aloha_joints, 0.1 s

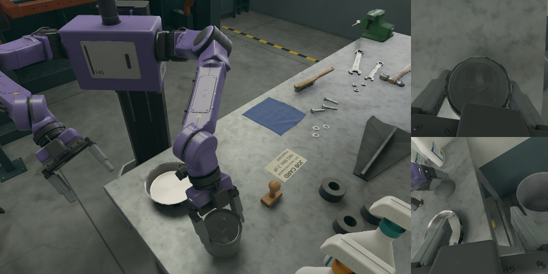R joints 102 14 81 72 90 39 -162, 659 113 140, 47 67 -58, 60 -72 -34, 94. L joints 118 30 34 57 -52 -67 76, 712 421 59, 36 30 -88, 64 -77 0, 89. Torso joints 699. Camera 1023 405 618, -74 -5 -67, -6 100 -1
[2.065, 0.531, 0.592, 0.987, -0.906, -1.165, 1.320, 0.94, 1.776, 0.249, 1.412, 1.260, 1.570, 0.674, -2.820, 1.00, 0.699]

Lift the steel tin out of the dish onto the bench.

[2.072, 0.533, 0.590, 0.995, -0.908, -1.164, 1.325, 0.84, 1.777, 0.251, 1.412, 1.263, 1.569, 0.674, -2.818, 1.00, 0.700]
